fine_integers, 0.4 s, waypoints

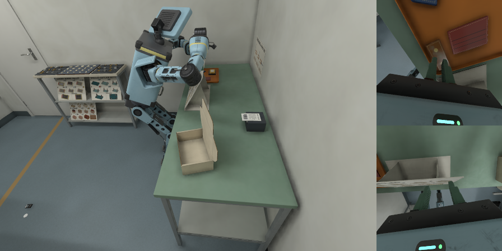R 400 -202 318, 0 0 -100, 0 -100 0, 45. L 379 256 71, 0 -1 -100, 72 -69 1, 13. Base. Camera 305 -1390 802, -3 77 -64, 100 -4 -8
39958,-20194,31756,-31388,63,24,4504,37909,25621,7130,28818,12311,13,1293,0,0,0

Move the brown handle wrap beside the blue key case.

39962,-20189,31767,-31388,66,21,4504,36970,24766,7163,28470,13093,17,1293,-1,-15,-1
